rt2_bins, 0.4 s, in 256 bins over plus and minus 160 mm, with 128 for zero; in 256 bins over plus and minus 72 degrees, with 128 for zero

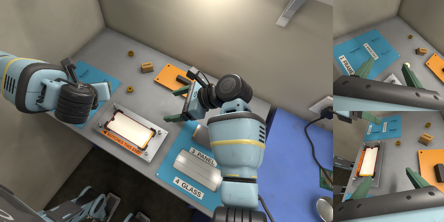R 458 -47 96, -19 68 -71, 97 23 -4, 94. L 378 195 115, 55 45 -71, 64 -77 2, 77. Base. Camera 183 -156 624, 42 19 -89, 50 -87 4

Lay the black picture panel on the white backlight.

0 125 58 112 87 121 120 38 128 128 128 128 128 128 76 128 128 128
